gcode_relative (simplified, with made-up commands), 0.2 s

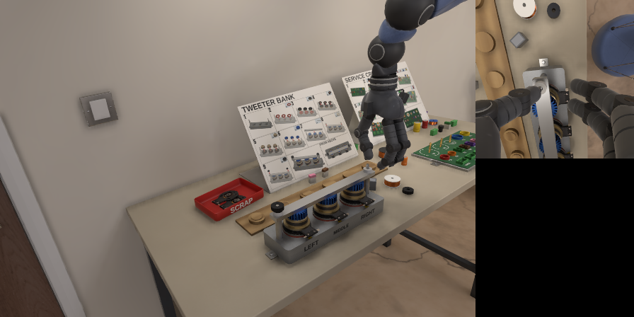R 635 -147 1020, 0 1 -100, -94 34 1, 38, tips 0 -31 176, 15 30 178, -15 30 178. Base. Camera 296 594 1382, 71 -58 -40, -66 -74 -11

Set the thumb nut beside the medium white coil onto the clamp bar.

G91 G1 X-13.9 Y-49.6 Z-10.8 A-0.1 B0.2 C15.4 S38.0
